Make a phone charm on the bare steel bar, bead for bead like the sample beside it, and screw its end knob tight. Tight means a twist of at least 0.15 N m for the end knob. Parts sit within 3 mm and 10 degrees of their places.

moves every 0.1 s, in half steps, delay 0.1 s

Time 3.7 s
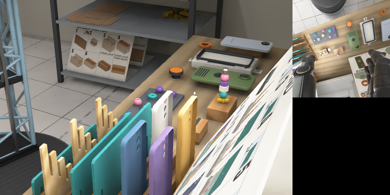C526 R537555500500600500572500569152t500408676i530590678m500590678r470590678e445425535

hold
Ri500503499r500503499
Ri500513494r500513494
Ri500520490r500520490
Ri500527483r500527483
Ri500521485r500521485
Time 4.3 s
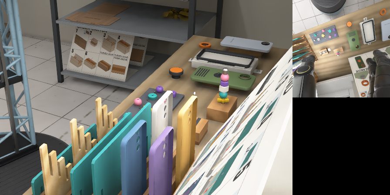C526 R537555500500600500572500569152t500408676i530606671m500590678r470606671e445425535

Ri500514489r500514489
Ri500507494r500507494
hold
hold
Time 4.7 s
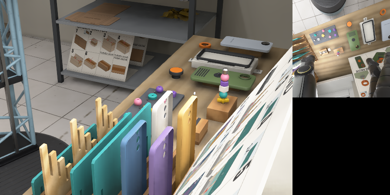C526 R537555500500600500572500569152t500407676i530624657m500590678r470624657e445425535

R491500496t500504500m500497500
R476500490500504500500t500507500m500493500
R454504480500508500500t500510500m500490500
R437510470500512500500t500510499m500490499
R420528463500516500500t500509499m500490499
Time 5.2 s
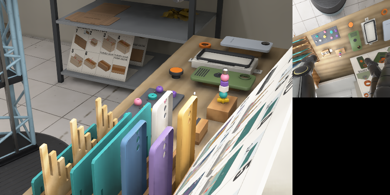C526 R532555497500600500574500567145t500415676i530625657m500583679r470625657e443424535

R409546458500522500500t500508500m500490500
R411568459500526500500t500507500m500490500
R424586464500530500500t500506500m500489500
R441604474501532503500t500507500m500489500
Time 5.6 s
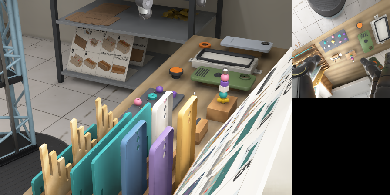C526 R514565489501600500584499555122t500425676i530625657m500570678r470625657e437422532

R454614480499532502500t500507500m500489500
R467614486500528500500t500508499m500489500
R476610490498524499500t500509499m500489500
R485598494498520499500t500509500m500489498
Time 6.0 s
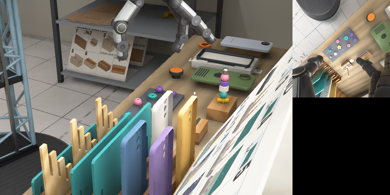C526 R504589484500600501594500534100t500433676i530625657m500556678r470625657e445429524

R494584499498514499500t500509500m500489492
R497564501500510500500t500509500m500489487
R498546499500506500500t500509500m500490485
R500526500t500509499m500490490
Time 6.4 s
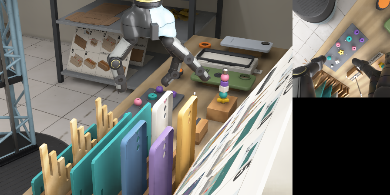C526 R502607483500600501597500523074t500443676i530625657m500540670r470625657e454440518

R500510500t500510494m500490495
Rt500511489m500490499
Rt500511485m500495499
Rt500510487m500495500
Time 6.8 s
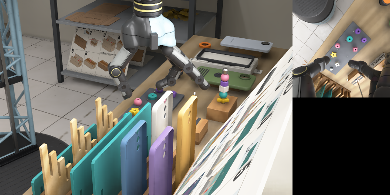C526 R502611483500600500598500521049t500455671i530625657m500528660r470625657e456442517

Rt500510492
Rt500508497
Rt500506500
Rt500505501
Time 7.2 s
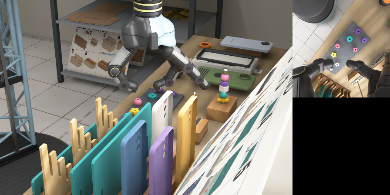C526 R502611483500600500598500522032t500468657i530625657m500523660r470625657e456442517

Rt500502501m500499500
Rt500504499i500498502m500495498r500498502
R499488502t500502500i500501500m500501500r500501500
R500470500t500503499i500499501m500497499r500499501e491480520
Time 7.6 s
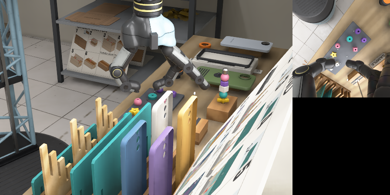C526 R502611483500600500598500522026t500472658i530624657m500522660r470624657e456442517

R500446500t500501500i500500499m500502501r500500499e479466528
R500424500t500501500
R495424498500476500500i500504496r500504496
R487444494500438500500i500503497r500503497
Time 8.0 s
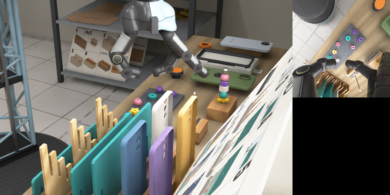C526 R502600483500600500598500522024t500474658i530620661m500522660r470620661e451435522

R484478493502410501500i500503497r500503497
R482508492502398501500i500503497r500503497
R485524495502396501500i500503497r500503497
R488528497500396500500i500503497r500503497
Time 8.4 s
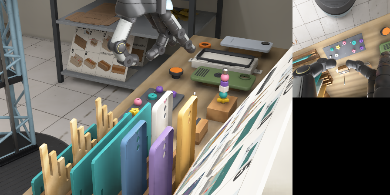C526 R498594482500600500568500573025t500474658i530619662m500522660r470619662e441431517

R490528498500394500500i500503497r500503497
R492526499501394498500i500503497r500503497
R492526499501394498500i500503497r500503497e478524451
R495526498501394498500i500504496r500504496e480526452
